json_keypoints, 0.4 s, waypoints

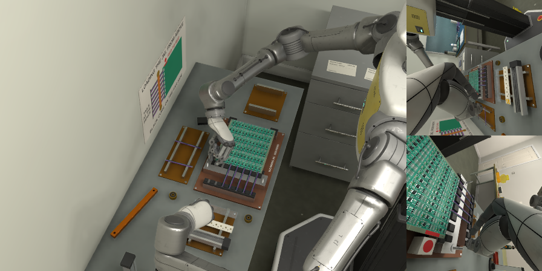R 553 33 83, 24 54 -80, -89 46 5, 3, tips 16 37 134, 17 64 135, 7 47 80, -11 43 71. L 541 333 210, 43 -48 -76, 74 67 0, 2, tips 16 -37 134, 17 -65 135, 7 -47 80, -11 -43 71. Base. Camera 318 1043 1465, 17 -62 -77, -96 -28 1
{"right": {"points": [524.3, -31.7, 180.0, 563.2, 28.3, 82.9, 543.0, 38.7, 84.0], "thumb": [16.3, 36.8, 133.8], "index": [17.3, 64.0, 135.5], "middle": [7.0, 47.4, 79.8], "ring": [-10.7, 43.2, 71.0]}, "left": {"points": [489.4, 390.6, 302.2, 549.7, 340.9, 210.5, 533.0, 325.8, 210.5], "thumb": [16.3, -37.1, 134.2], "index": [16.8, -64.5, 135.4], "middle": [6.8, -47.0, 79.8], "ring": [-10.9, -43.2, 70.8]}, "base": [0.0, 0.0, 0.000]}

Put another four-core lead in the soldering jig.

{"right": {"points": [555.3, -51.4, 176.9, 618.7, -12.3, 82.2, 605.4, 5.2, 83.1], "thumb": [16.6, 37.4, 133.8], "middle": [7.0, 47.4, 79.9], "ring": [-10.7, 43.1, 71.3]}, "left": {"points": [489.2, 390.4, 302.3, 549.3, 340.6, 210.6, 533.0, 325.8, 210.5], "thumb": [16.5, -36.9, 134.3], "index": [16.5, -64.6, 135.3], "middle": [6.8, -47.0, 79.9], "ring": [-10.9, -43.2, 70.3]}}
